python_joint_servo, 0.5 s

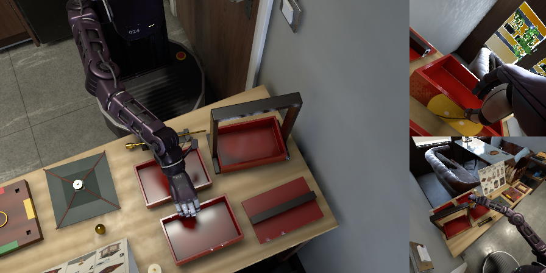R joints 107 8 -116 37 87 -41 39, 767 -74 81, 34 1 -94, 94 2 34, 25, tips 12 21 105, 18 58 106, 3 58 105, -10 59 102, -23 61 92. Torso joints 411. Base. Camera 1064 -157 1301, -36 14 -92, 38 92 0
arm.servo_j([1.870, 0.137, -2.018, 0.646, 1.517, -0.708, 0.678])
arm.gripper.move(0.025)
arm.move_thumb(0.012, 0.021, 0.105)
arm.move_index(0.018, 0.058, 0.106)
arm.move_middle(0.003, 0.058, 0.105)
arm.move_ring(-0.010, 0.059, 0.102)
arm.move_little(-0.023, 0.061, 0.092)
torso.move(0.411)
base.move(0.000, 0.000, 0.000)

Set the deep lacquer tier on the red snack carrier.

arm.servo_j([1.824, 0.164, -2.060, 0.732, 1.410, -0.646, 0.822])
arm.gripper.move(0.004)
arm.move_thumb(0.013, 0.031, 0.105)
arm.move_index(0.018, 0.046, 0.106)
arm.move_middle(0.003, 0.047, 0.106)
arm.move_ring(-0.010, 0.047, 0.102)
arm.move_little(-0.023, 0.050, 0.092)
